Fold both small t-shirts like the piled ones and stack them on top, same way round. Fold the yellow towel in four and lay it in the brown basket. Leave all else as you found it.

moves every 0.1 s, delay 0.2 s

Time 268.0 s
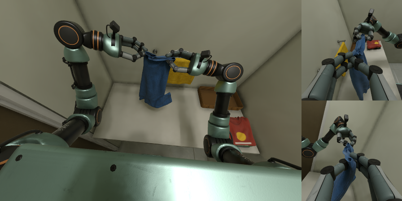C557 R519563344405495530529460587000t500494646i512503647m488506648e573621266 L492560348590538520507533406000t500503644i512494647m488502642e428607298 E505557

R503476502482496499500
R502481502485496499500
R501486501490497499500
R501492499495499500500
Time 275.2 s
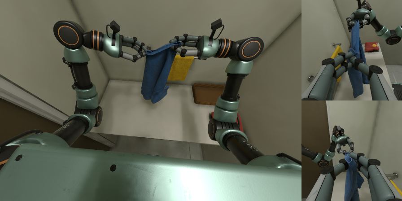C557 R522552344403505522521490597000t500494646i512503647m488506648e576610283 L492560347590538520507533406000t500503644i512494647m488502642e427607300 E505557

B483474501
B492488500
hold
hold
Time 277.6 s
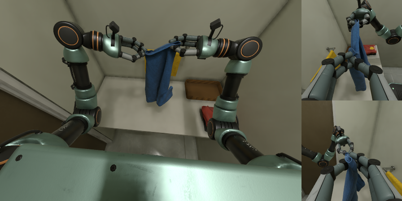C557 R521552345403505522521490597000t500494646i512503647m488506648e577610282 L491561348590538520507533406000t500503644i512494647m488502642e428607298 E505557

L497500499t500534502i500471501m500472503
Lt500518500m500484500
Lt500507500i500491500
hold
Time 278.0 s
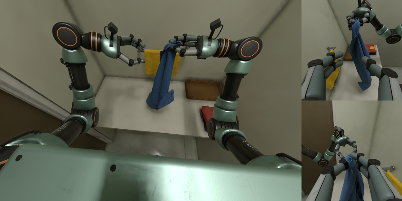C557 R521552345403505522521490597000t500494646i512503647m488506648e577610281 L490562348590538520507533406051t500536646i512467647m488469647e425607297 E505557

Lt500499500m500498500
hold
hold
L492504500
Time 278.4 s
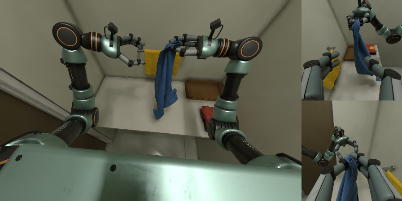C557 R521552345403505522521490597000t500494646i512503647m488506648e577610282 L490562348590538520507533406060t500540646i512462647m488462646e425607297 E505557

L483509501
L474516503
L469521505499500499500
L471528507497501495500
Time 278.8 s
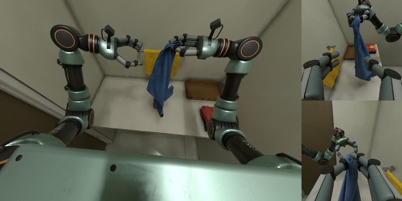C557 R521552345403505522521490597000t500494646i512503647m488506648e576610281 L485564349590538520507533406060t500539645i512462647m488462647e420607295 E505557

L477533509494502491500
L483537510492503488500
L488536510491503487500
L490537510491503487500
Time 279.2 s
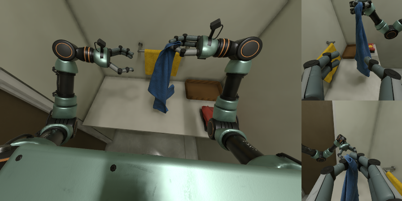C557 R521552345403505522521490597000t500494646i512503647m488506648e577610282 L475576353594531516508527404060t500539645i512462647m488462647e405608285 E505557

L491538510490503486500
L491538510490503486500
L492538509490503486500
L494529507492502489500
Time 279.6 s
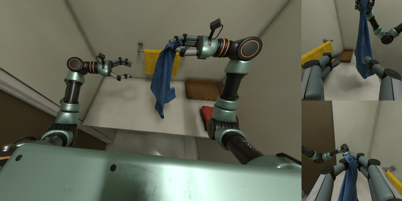C557 R521552345403505522521490597000t500494646i512503647m488506648e577610282 L470592357599514508507511401060t500539645i512462647m488462647e404612279 E505557

L496519505495502493500
L498509502497501497500
hold
hold
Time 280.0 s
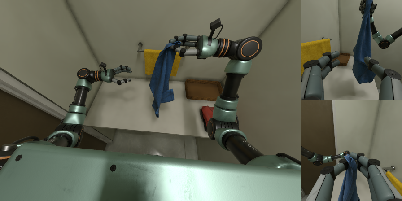C557 R521552345403505522521490597000t500494646i512503647m488506648e577610281 L468603361600500504504501400060t500539645i512462647m488462647e409615279 E505557

hold
hold
hold
hold
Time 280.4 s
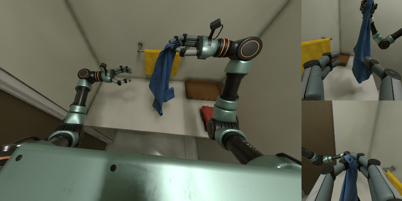C557 R521552345403505522521490597000t500494646i512503647m488506648e577610282 L468603361600500504504500400060t500539645i512462647m488462647e410615279 E505557

hold
hold
hold
hold
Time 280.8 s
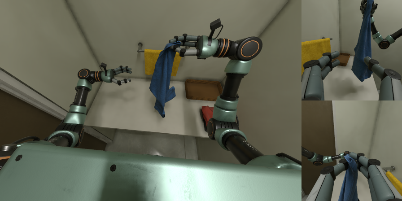C557 R521552345403505522521490597000t500494646i512503647m488506648e577610281 L468603361600500505505500400060t500539645i512462647m488462647e409615279 E505557

hold
hold
hold
hold
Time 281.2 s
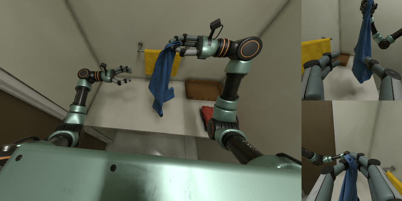C557 R521552345403505522521490597000t500494646i512503647m488506648e577610282 L468603361600500505505500400060t500539645i512462647m488462647e409615279 E505557

hold
hold
hold
hold
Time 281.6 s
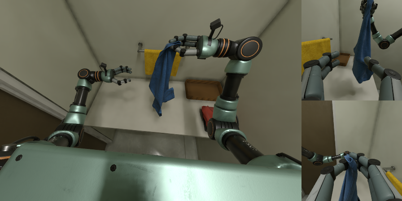C557 R521552345403505522521490597000t500494646i512503647m488506648e577610282 L468603361600500505505500400060t500539645i512462647m488462647e409615279 E505557

hold
hold
hold
hold
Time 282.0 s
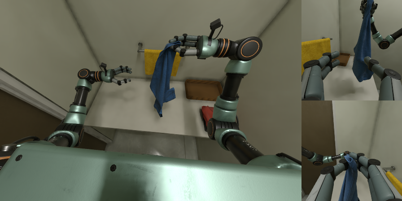C557 R521552345403505522521490597000t500494646i512503647m488506648e577610282 L468603361600500505505500400060t500539645i512462647m488462647e409615279 E505557

hold
hold
hold
hold
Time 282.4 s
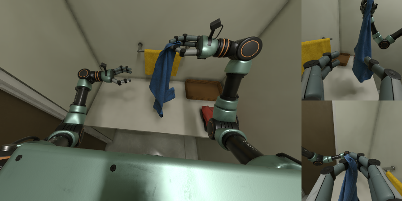C557 R521552345403505522521490597000t500494646i512503647m488506648e577610282 L468603361600500505505500400060t500539645i512462647m488462647e409615279 E505557

hold
hold
hold
hold
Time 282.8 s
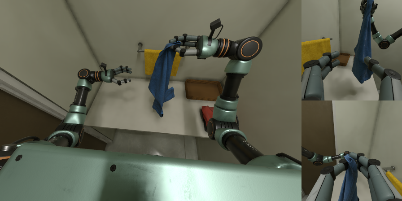C557 R521552345403505522521490597000t500494646i512503647m488506648e577610282 L468603361600500505505500400060t500539645i512462647m488462647e409615279 E505557

hold
hold
hold
hold
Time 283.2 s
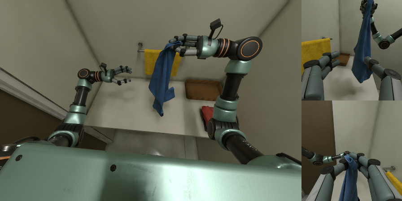C557 R521552345403505522521490597000t500494646i512503647m488506648e577610282 L468603361600500505505500400060t500539645i512462647m488462647e409615279 E505557

hold
hold
hold
hold
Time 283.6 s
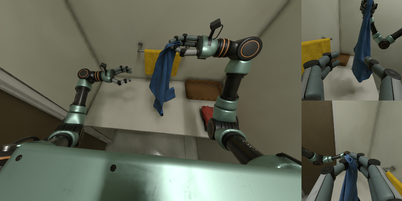C557 R521552345403505522521490597000t500494646i512503647m488506648e577610282 L468603361600500505505500400060t500539645i512462647m488462647e409615279 E505557

hold
hold
hold
hold
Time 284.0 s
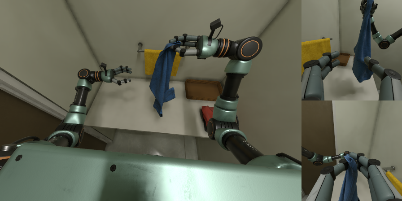C557 R521552345403505522521490597000t500494646i512503647m488506648e577610282 L468603361600500505505500400060t500539645i512462647m488462647e409615279 E505557

hold
hold
hold
hold
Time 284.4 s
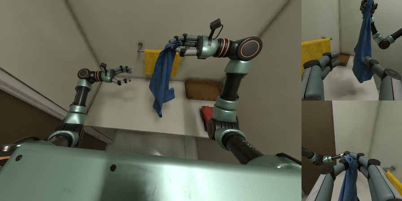C557 R521552345403505522521490597000t500494646i512503647m488506648e577610282 L468603361600500505505500400060t500539645i512462647m488462647e409615279 E505557

hold
hold
hold
hold
hold
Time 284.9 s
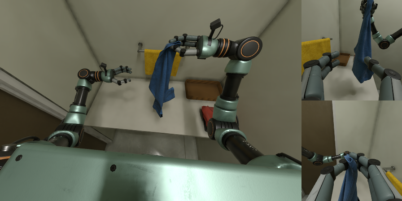C557 R521552345403505522521490597000t500494646i512503647m488506648e577610282 L468603361600500505505500400060t500539645i512462647m488462647e409615279 E505557

hold
hold
hold
hold
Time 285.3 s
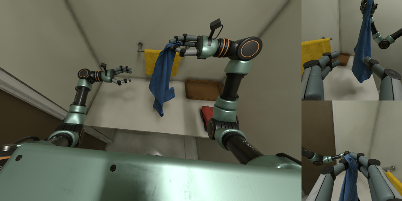C557 R521552345403505522521490597000t500494646i512503647m488506648e577610282 L468603361600500505505500400060t500539645i512462647m488462647e409615279 E505557

hold
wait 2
L504502497501500499500
L508506495501501497500
L512510493500501496500
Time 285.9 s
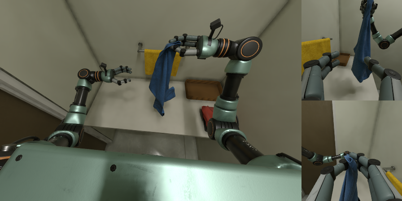C557 R521552345403505522521490597000t500494646i512503647m488506648e577610282 L468603361600500505505500400060t500539645i512462647m488462647e409615279 E505557

L515512493500501495500
L516513492500501494500
L516513492500502494500
L516513492500502495500
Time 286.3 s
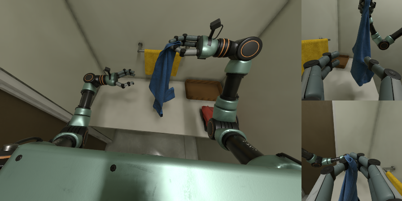C557 R521552345403505522521490597000t500494646i512503647m488506648e577610282 L473608358600494503503500400060t500539645i512462647m488462647e413618277 E505557

L516512492501502495500
L516513492501501495500
L517512492500501495500
L518510493500501495500
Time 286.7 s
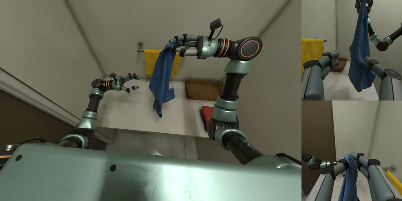C557 R521552345403505522521490597000t500494646i512503647m488506648e577610282 L480613355599486500501500400060t500539645i512462647m488462647e420621275 E505557

L519508494500501495500
L519507494500501496500
L520506494501501497500
L521502496501501498500
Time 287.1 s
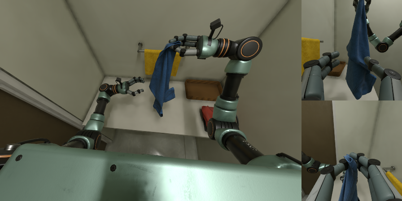C557 R521552345403505522521490597000t500494646i512503647m488506648e577610282 L487618353598478499499500400060t500539645i512462647m488462647e427623274 E505557

L521497497
L521493498
L520494498
L517495499
